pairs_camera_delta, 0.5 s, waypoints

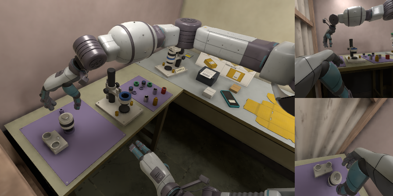R -322 27 644, -12 74 66, -99 -7 -11, 70, tips 21 13 153, 34 103 154, 9 104 154. L 9 236 660, -15 10 98, 71 70 4, 119, tips 21 14 152, 30 -130 154, 6 -130 154. Base. Camera 636, 13 -75 -65

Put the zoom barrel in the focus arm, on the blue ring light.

R: position x=-12 y=+56 z=+42 rotation rx=-0.6 ry=-0.2 rz=+0.6 grip=+1 thumb thumb_x=+0 thumb_y=+0 thumb_z=+0 index index_x=+0 index_y=+0 index_z=+0 middle middle_x=+0 middle_y=+0 middle_z=+0 | L: position x=+0 y=-1 z=+0 rotation rx=+0.0 ry=+0.0 rz=+0.1 thumb thumb_x=+0 thumb_y=+0 thumb_z=+0 index index_x=+0 index_y=+0 index_z=+0 middle middle_x=+0 middle_y=+0 middle_z=+0 | base forward=+0 left=+0 turn_left=+0.0
